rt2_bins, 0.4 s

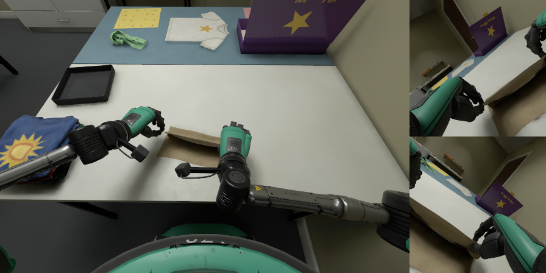R 388 -64 847, 43 -6 -90, 88 -17 44, 13, tips 16 33 126, 20 45 119, 4 77 126, -13 76 122, -27 78 109. L 435 144 847, 27 -20 -94, -88 34 -33, 2, tips 16 -40 124, 21 -52 123, 4 -62 125, -13 -63 122, -27 -65 109. Base. Head 0 51. Camera 121 0 1298, 54 0 -84, 0 -100 0

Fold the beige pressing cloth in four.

0 118 131 118 125 115 128 255 128 128 128 128 128 128 128 128 128 128 128 128 128 128 128 117 131 115 125 119 128 255 128 128 128 128 128 128 128 128 128 128 128 128 128 128 128 128 128 128 128 128
